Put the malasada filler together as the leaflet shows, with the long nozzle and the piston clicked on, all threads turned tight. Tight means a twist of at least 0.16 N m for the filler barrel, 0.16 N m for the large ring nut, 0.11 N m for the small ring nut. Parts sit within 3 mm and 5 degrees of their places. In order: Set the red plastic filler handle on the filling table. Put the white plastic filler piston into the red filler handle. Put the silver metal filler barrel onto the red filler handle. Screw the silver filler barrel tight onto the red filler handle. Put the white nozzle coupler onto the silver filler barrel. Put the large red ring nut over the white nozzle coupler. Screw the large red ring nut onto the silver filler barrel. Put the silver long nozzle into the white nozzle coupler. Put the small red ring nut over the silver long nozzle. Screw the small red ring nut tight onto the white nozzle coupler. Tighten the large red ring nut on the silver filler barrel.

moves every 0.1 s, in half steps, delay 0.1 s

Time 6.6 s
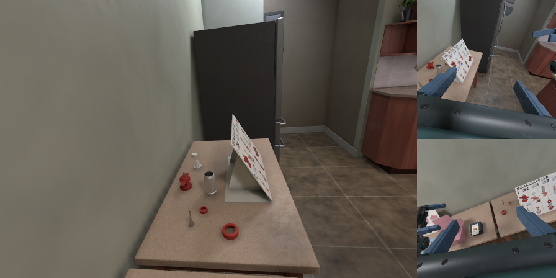C521 R629494357406533509515517597110e707536387 L588507313504528596600505494110e562553224

hold
hold
B501499500
B503498501
B506495503
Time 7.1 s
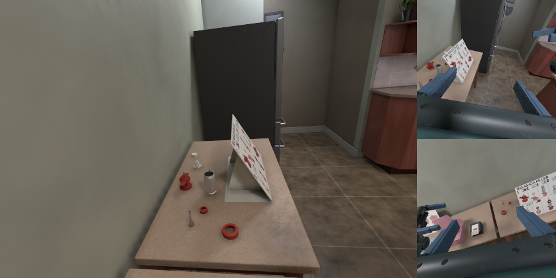C521 R629494357406533509515517597110e707536387 L588507313504528596600505494110e562553224

B509492504
B513489506
B516486507
B519484509
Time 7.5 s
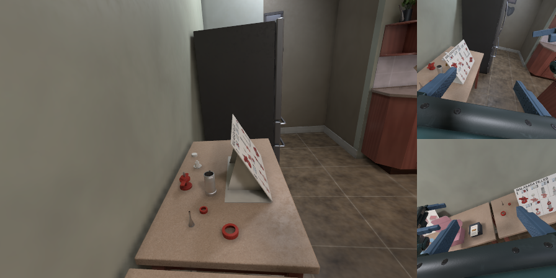C521 R627494362406533507513517598110e705536393 L586507318503528596600505495110e562553228

B522481510
B525479511
B528477512
B530475513
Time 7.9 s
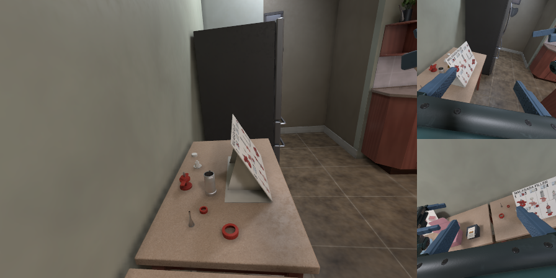C521 R621494373406533504510517598110e699536406 L582507328500528596600505499110e561553237

B533472515
B535470516
B537469517
B539468517
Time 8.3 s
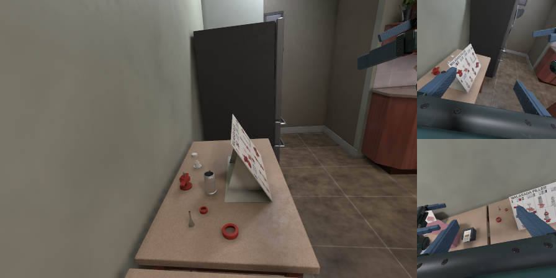C521 R613494390406533500506517598110e689536425 L576507342495528596600505503110e559553250

B541466518
B542465519
B543464519
B544463519
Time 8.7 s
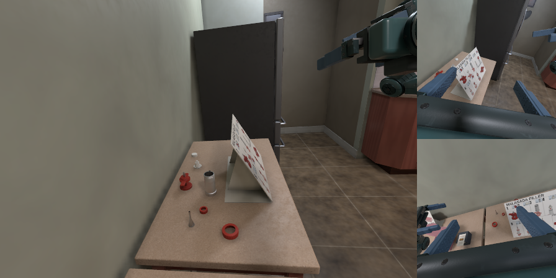C521 R601494409406533494500517599110e676536448 L567507360490528595599505509110e556553266

B545463520
B546462520
B546462520
B546462520
